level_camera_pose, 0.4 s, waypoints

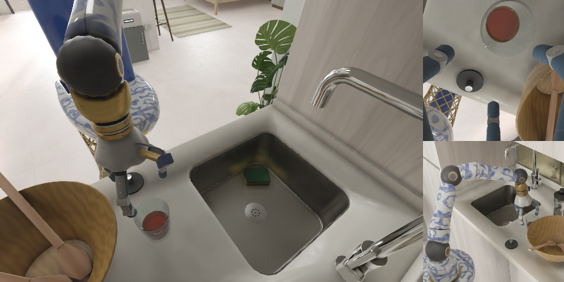R -144 385 238, 2 100 -8, -81 -3 -58, 100, tips 0 -58 147, 50 29 147, -50 29 147. Camera 710, 2 72 69, 100 -3 0
R464596309502600492419497442100t500500500i500500500m500500500

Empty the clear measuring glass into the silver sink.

R470597301501600499414500450100i499499500
